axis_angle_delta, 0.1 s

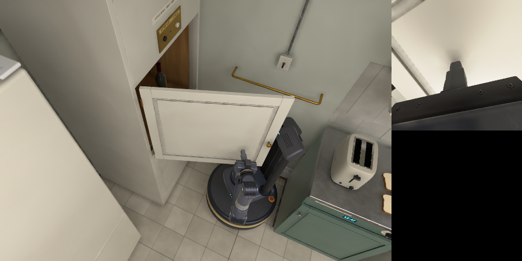R 173 62 164, -32 -94 -12, 92 -34 19, 0. Camera 671 628 1389, -20 -53 -82, -94 34 1

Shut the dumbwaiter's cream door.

position: -0.3 -1.0 0.0; rotation: 0.25 -0.37 0.90 1.5; gripper: 0.0
